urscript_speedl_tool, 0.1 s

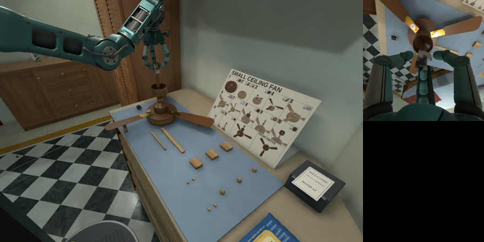R -124 249 809, 1 100 0, 33 0 -94, 50, tips 0 -34 152, 28 16 152, -29 17 152. Base. Camera 566, -1 58 81, 100 2 0

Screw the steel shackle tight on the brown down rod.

speedl(in_tool([0.002, 0.004, -0.001, -0.03, -0.02, -1.57]), a=5)
rq_move(168)
set_thumb([0.000, 0.000, 0.000])
set_index([0.000, 0.000, 0.000])
set_middle([0.000, 0.000, 0.000])
set_base([0.000, 0.000, 0.00])
